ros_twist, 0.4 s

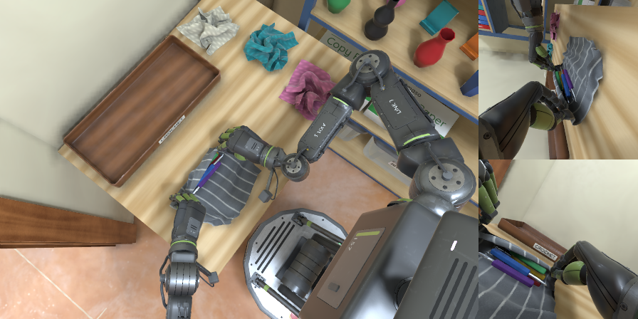R 483 -95 54, 60 15 -78, 79 3 61, 0, tips 15 42 125, 22 49 125, 4 49 127, -12 47 122, -27 49 109. L 472 102 62, 69 -7 -72, -2 99 -12, 0, tips 16 -42 123, 22 -56 125, 4 -54 125, -13 -50 122, -28 -52 110. Base. Camera 295 96 933, 14 -21 -97, -81 -59 1

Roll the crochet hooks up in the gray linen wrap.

right_twist: {linear: {x: -0.022, y: -0.001, z: -0.009}, angular: {x: -0.05, y: -0.10, z: 0.06}}
right_gripper: {position: 0.000}
right_thumb: {thumb_x: 0.000, thumb_y: 0.000, thumb_z: 0.000}
right_index: {index_x: 0.000, index_y: 0.000, index_z: 0.000}
right_middle: {middle_x: 0.000, middle_y: 0.000, middle_z: 0.000}
right_ring: {ring_x: 0.000, ring_y: 0.000, ring_z: 0.000}
right_little: {little_x: 0.000, little_y: 0.000, little_z: 0.000}
left_twist: {linear: {x: -0.018, y: 0.000, z: -0.022}, angular: {x: 0.00, y: -0.14, z: 0.00}}
left_gripper: {position: 0.000}
left_thumb: {thumb_x: 0.000, thumb_y: 0.000, thumb_z: 0.000}
left_index: {index_x: 0.000, index_y: 0.000, index_z: 0.000}
left_middle: {middle_x: 0.000, middle_y: 0.000, middle_z: 0.000}
left_ring: {ring_x: 0.000, ring_y: 0.000, ring_z: 0.000}
left_little: {little_x: 0.000, little_y: 0.000, little_z: 0.000}
cmd_vel: {linear: {x: 0.000, y: 0.000}, angular: {z: 0.000}}
